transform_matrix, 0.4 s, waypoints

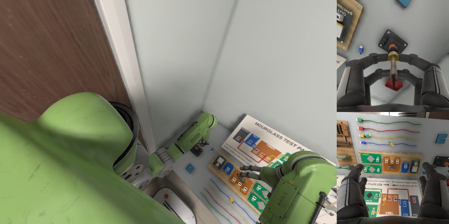R 417 -190 234, 0 0 -100, 0 100 0, 126, tips 18 -74 147, 18 74 147, -18 74 147, -18 -74 147. L 492 132 85, 0 0 -100, -48 88 0, 14, tips 19 15 130, 18 -15 131, -18 -7 127, -18 6 127. Base. Camera 91 51 834, 48 43 -77, 66 -75 0
right matrix: -1.000 0.000 -0.002 0.417 0.000 1.000 -0.001 -0.190 0.002 -0.001 -1.000 0.234; gripper: 0.126; thumb: 0.018 -0.074 0.147; index: 0.018 0.074 0.147; middle: -0.018 0.074 0.147; ring: -0.018 -0.074 0.147
left matrix: -0.875 -0.483 -0.001 0.492 -0.483 0.875 0.003 0.132 0.000 0.003 -1.000 0.085; gripper: 0.014; thumb: 0.019 0.015 0.130; index: 0.018 -0.015 0.131; middle: -0.018 -0.007 0.127; ring: -0.018 0.006 0.127
base: 0.000 0.000 0.000

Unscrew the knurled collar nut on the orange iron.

right matrix: -1.000 0.000 -0.002 0.416 0.000 1.000 -0.002 -0.190 0.002 -0.002 -1.000 0.235
left matrix: -0.168 -0.986 0.002 0.478 -0.986 0.168 0.001 0.141 -0.001 -0.002 -1.000 0.085; gripper: 0.000; thumb: 0.018 0.008 0.126; index: 0.017 -0.001 0.124; middle: -0.018 -0.002 0.124; ring: -0.018 0.001 0.124
